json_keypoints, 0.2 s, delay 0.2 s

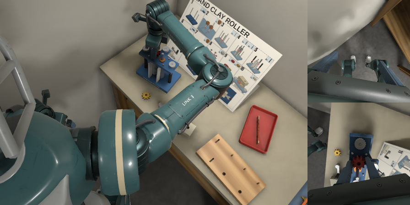R 515 -337 169, 0 0 -100, 92 -39 0, 36. L 295 62 21, 17 -3 -99, -21 -98 -1, 110. Base. Camera -110 -255 981, 44 -6 -89, -8 -100 3
{"right": {"points": [515.2, -336.5, 289.1, 489.6, -325.9, 169.0, 541.1, -348.0, 169.1]}, "left": {"points": [274.9, 65.7, 139.6, 281.6, -1.5, 21.1, 308.9, 125.6, 21.8]}, "base": [0.0, 0.0, 0.000]}

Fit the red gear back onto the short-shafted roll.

{"right": {"points": [515.1, -336.7, 280.4, 491.1, -326.8, 160.3, 539.5, -347.5, 160.5]}, "left": {"points": [274.7, 65.9, 139.6, 281.5, -1.2, 21.0, 308.8, 125.9, 21.8]}, "base": [0.0, -0.1, 0.000]}
